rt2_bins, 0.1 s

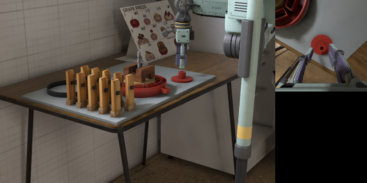R 597 -94 87, 0 1 -100, 73 -68 0, 48. Camera -679 1269 554, 72 -63 -30, -66 -75 -1

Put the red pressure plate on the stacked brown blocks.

0 128 127 127 128 129 128 154
